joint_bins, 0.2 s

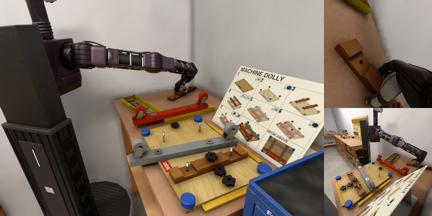R joints 72 51 -98 24 148 -67 -118, 552 -453 14, 26 -11 -96, 37 93 -1, 62, tips 13 2 105, 18 77 105, 4 77 105, -10 77 102, -24 79 90. Torso joints 648. Base. Camera -580 -724 435, 86 31 -41, 32 -95 -7

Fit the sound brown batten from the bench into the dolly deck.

128 128 128 128 128 128 128 166 128 132 128 128 124 128 128 124 128 128 125 128 128 124 129 128 128 128 128
